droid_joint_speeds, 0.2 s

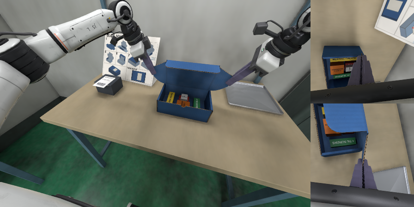R joints 98 36 -78 71 -87 80 -37, 643 -181 168, 35 30 -89, 91 -34 25, 2. L joints 100 34 -82 68 -84 78 -40, 650 170 167, 34 -31 -89, 92 30 25, 2. Torso joints 224. Base. Head 15 42. Camera 151 22 420, 72 20 -67, 27 -96 0

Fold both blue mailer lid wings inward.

[0.00, 0.22, -0.09, 0.71, -0.31, -0.18, 1.52, 1.00, 0.03, 0.27, -0.10, 0.77, -0.32, -0.25, 1.54, 1.00, 0.000, 0.000, 0.000, 0.00, 0.00, 0.00]
